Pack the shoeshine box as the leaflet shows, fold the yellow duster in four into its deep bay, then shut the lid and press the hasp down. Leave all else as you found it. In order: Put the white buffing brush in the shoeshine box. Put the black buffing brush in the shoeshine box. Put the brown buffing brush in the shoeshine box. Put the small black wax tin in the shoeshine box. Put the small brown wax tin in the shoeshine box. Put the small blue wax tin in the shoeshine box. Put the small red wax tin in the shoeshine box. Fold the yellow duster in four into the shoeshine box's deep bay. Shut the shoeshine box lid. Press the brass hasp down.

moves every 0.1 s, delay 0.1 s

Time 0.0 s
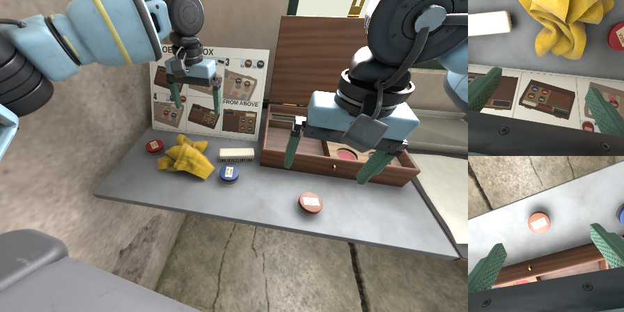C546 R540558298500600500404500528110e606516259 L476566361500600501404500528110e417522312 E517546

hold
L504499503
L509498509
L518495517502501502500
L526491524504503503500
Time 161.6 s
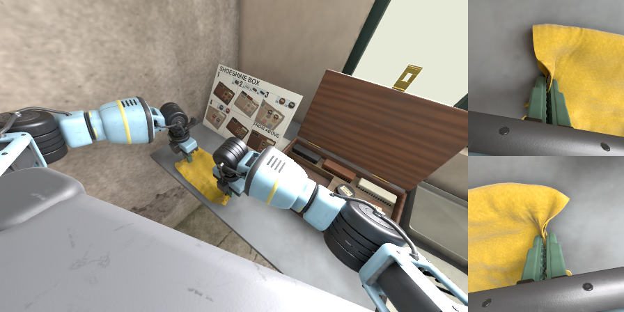C550 R498637324498600502575503434004e559582274 L456637360501600499575498434003e397560314 E520550

R502465505 L505465503
R502461505 L506461504
R503464505 L505464503499500500500e501483503
R502472505 L504472503
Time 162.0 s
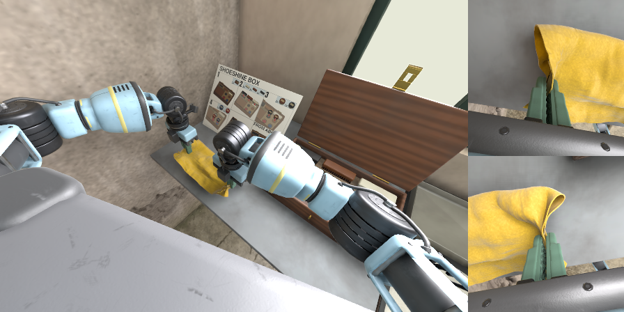C550 R499623326498600503575503434004e560576277 L458623361502600499575498434003e397555315 E520550

R501481503 L503481502
R500492501 L501492500
hold
R500500500
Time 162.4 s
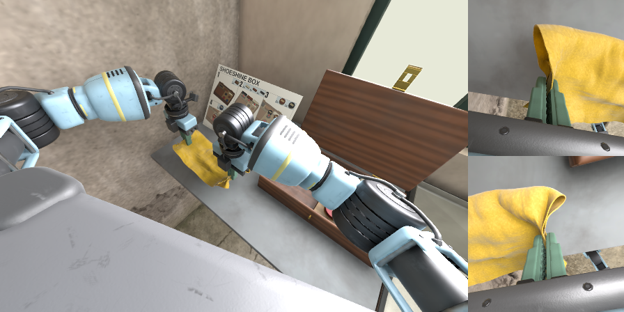C550 R499614327498600502576503435004e561571278 L459615362501600499575498434003e397551316 E520550

hold
hold
R507498498 L507497497500500499500
R514495495501501500500e520495501 L516493494500500498500
R522492491e529494499 L527488490500500497500
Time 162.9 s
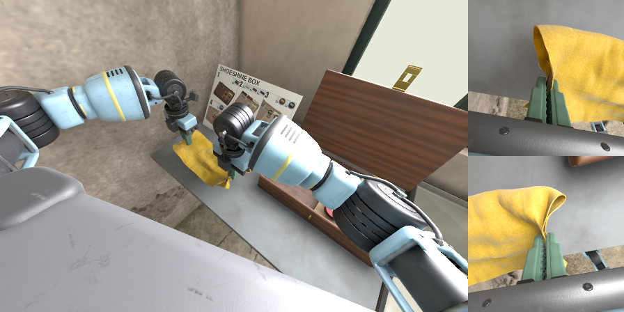C550 R500614327498600502576503435004e562571278 L459614362502600498575498434003e398551316 E520550

R528490489501500500500 L535485486499500497500
R532487488502500500500 L538484484499500496500
R533487487502500500500e540490493 L538484483499501496500
R533487486502500500500e540487492 L538483484499501496500
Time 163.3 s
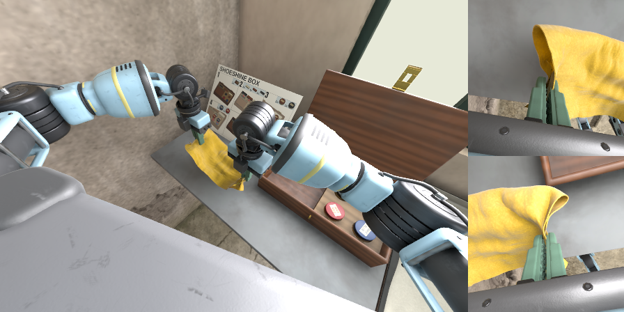C550 R512610323498600506575505434004e576570277 L473608356507600498575493434003e403550319 E520550

R533487486502500500500 L539482484499500496500
R533488487501500500500e535493488 L538484484499500496500
R534487487502500500500e536484487 L538483485499500496500
R533488488502500500500e535485485 L538483485499500496500
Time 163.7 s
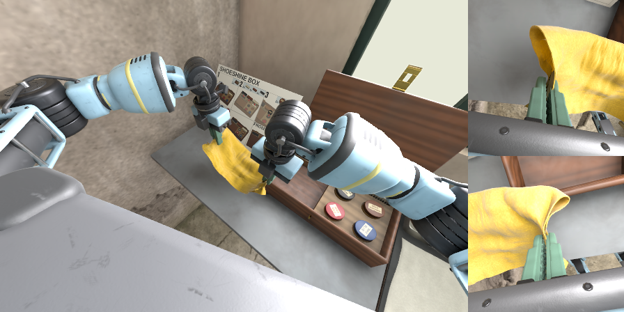C550 R525605317498600509575507434004e592565272 L488601350512599497574489434003e411549322 E520550

R532488489502500500500 L538482487499500495500
R532492493502500500500 L538486492499501495500
R531493498 L539485499500501496500
R530498504502500499500 L539487506500500496500
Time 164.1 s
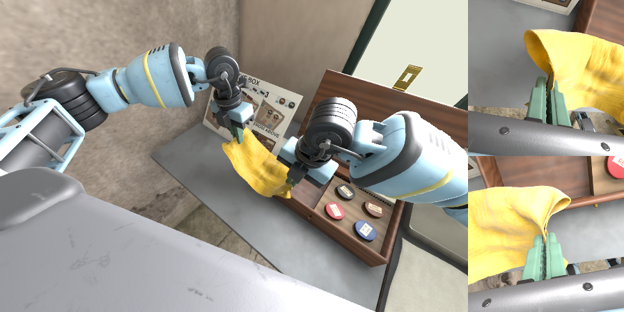C550 R541599312498599513575510435004e606561265 L507593344519598496573483434003e422547325 E520550

R528502511503500498500 L539488511501500495500
R526508518503500498500 L538490513501500495500
R524512524503500498500 L535491514501500495500
R522515524502500498500 L530495511501500496500
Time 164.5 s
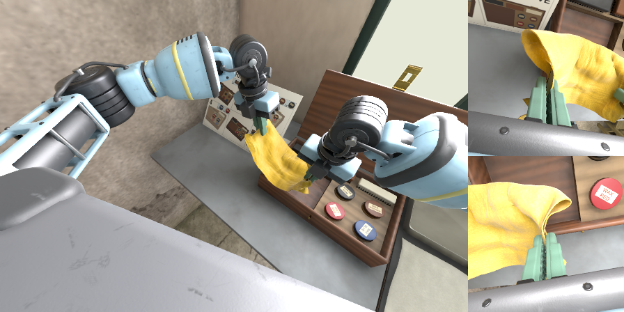C550 R554599316500599516576511435004e613560260 L524588347525597496572479433003e437546327 E520550

R519516521502500498500 L524499507501500497500
R514518515502500498500 L517505502
R510520510502500498500 L511509499
R505521507501500498500 L508512497
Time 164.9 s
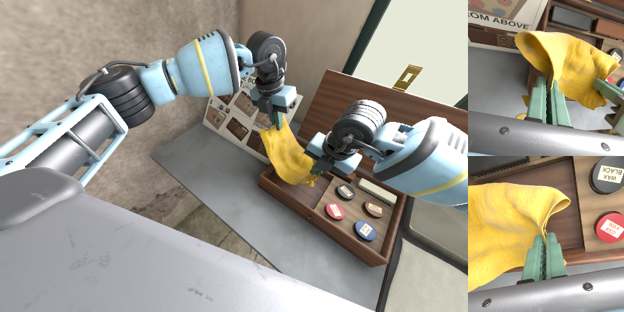C550 R562607325503598518576510436004e613562259 L535587351529596497571477433003e447545327 E520550

R503523504 L506513496e502503499
R501524502499500499500 L505514495
R500525500 L505513495
R499525499 L505514495
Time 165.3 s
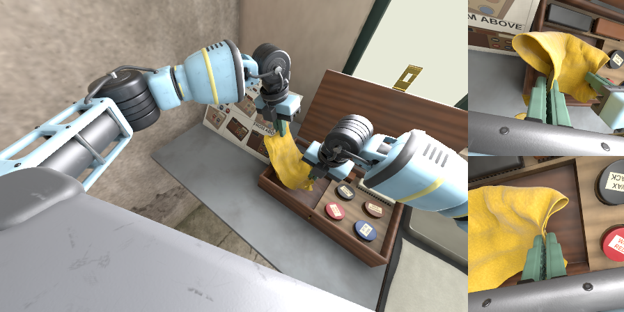C550 R564617328505598518576508435004e611566259 L538593349529596497571477433003e449547326 E520550

R500525500500500499500 L506513495
R500524500499500499500 L506513495
R500523500499501499500 L505513495
R500520500 L505512496
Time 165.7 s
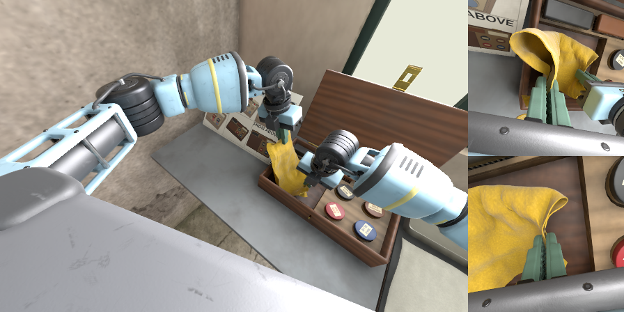C550 R564628328506598517576506435004e609571258 L540599347529596497571477433003e451550326 E520550

R500516500 L504509496
R500509500 L502506497
hold
hold
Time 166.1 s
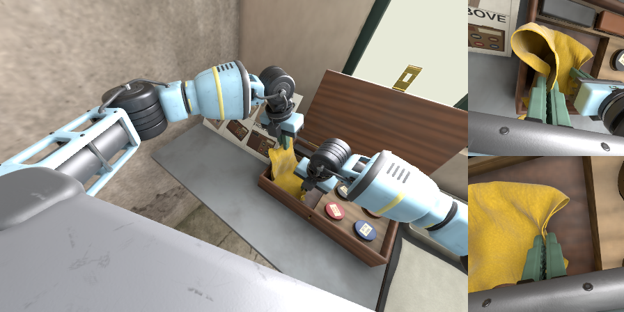C550 R563633328507598517576506435004e608574258 L542602345529596497571477433003e452552325 E520550

L500499501
hold
hold
R500500500500500499514
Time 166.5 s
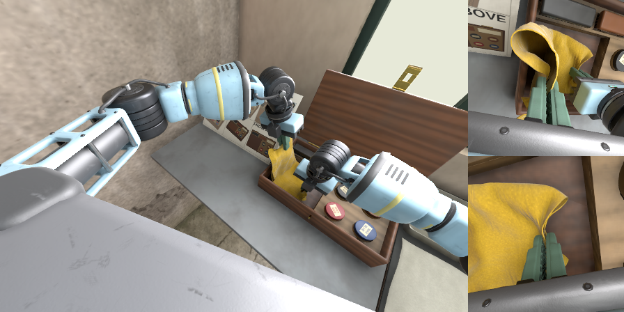C550 R564634328507598517576506435004e608574258 L542603345529596497571477433003e452552325 E520550

hold
hold
hold
R500497500
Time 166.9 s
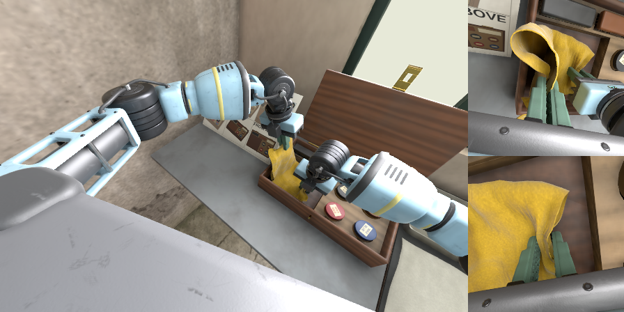C550 R564635328508598517576505435018e608574258 L542603345529596497571477433003e452552325 E520550

R500489499500500501500
R501478498501500502500
R504466497502499502500e513483497
R509460491502499502500 L502502498
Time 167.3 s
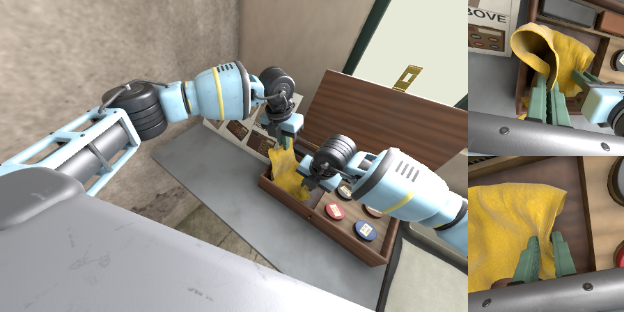C550 R564628327506598518576507435018e610572258 L542603345529596497571476433003e452552325 E520550

R515462481502499503500 L507506494501500501500
R522468472502499504500 L512512490502500503500
R527473468503499504500 L516516486503499504500
R529474465503499504500 L519520483503499504500
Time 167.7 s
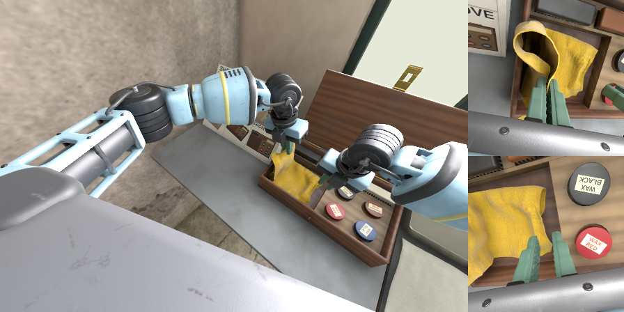C550 R572612317501598522576513437018e620565250 L546606342526596499571480433003e455553325 E520550

R528475465503499505500 L519521483504499504500
R527475465503499505500 L518521484504499504500
R527476466503500504500 L517522485503499504500
R525478470502500503500 L516522485503500504500
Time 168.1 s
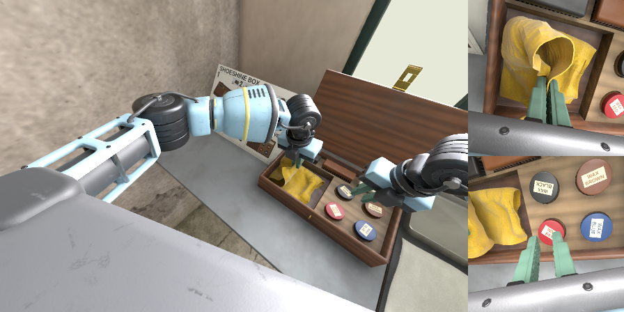C550 R584600302494596527576522439018e633559229 L554616335520598505573488433003e465556322 E520550

R518484478501499502500 L515521487503500503500
R510490487501499502500 L513521489503499503500
R504497495 L511521490503499503500
L510519491503499503500
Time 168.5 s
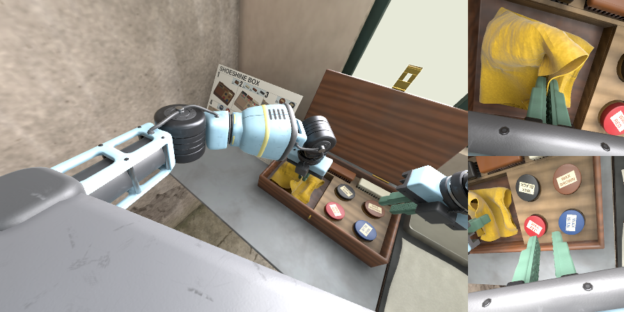C550 R591594294491595530576526440018e638554214 L560625330515598510574495433003e474560317 E520550

L508516493502499503500
L506513495502500502519
L503507497501500501500
hold
